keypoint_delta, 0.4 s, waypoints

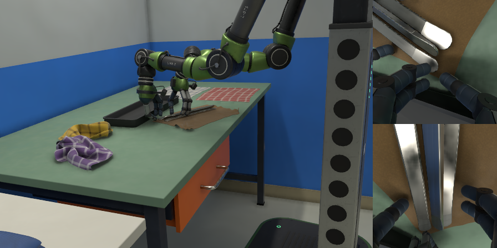R -55 379 1481, -12 96 -27, 64 -13 -76, 69, tips 0 -44 146, 12 42 147, -12 42 147. L -145 379 1439, 20 91 37, -42 42 -80, 12, tips 0 15 145, 12 -14 147, -12 -14 147. Base. Camera 1204, -1 28 96, 100 5 0

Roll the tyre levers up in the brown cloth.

R500501500498500504504499498t500500500m500500500 L500504500498501496502498503t500500500i500500500m500500500 B500500500
